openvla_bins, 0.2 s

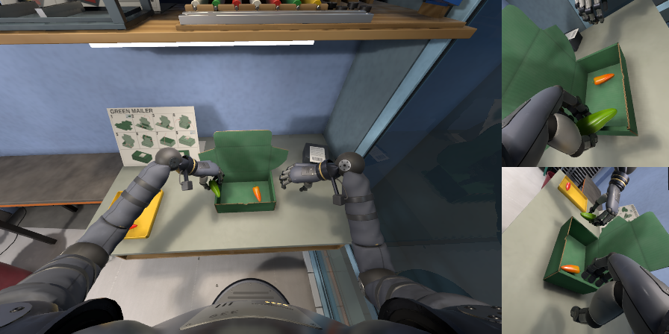R 162 78 639, -5 48 88, -97 -22 7, 50, tips 15 14 124, 21 79 125, 4 80 125, -13 80 122, -27 82 109. L -149 74 677, 0 65 76, -87 38 -32, 24, tips 15 -24 124, 21 -62 126, 4 -64 125, -13 -57 122, -27 -59 109. Base. Head 0 50. Camera 705, 0 -64 -77

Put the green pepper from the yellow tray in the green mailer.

128 128 128 128 128 128 134 128 128 128 128 128 128 128 128 128 128 128 128 128 128 128 164 123 132 129 141 145 23 128 128 128 128 128 128 128 128 128 128 128 128 128 128 128 128 128 128 128 128
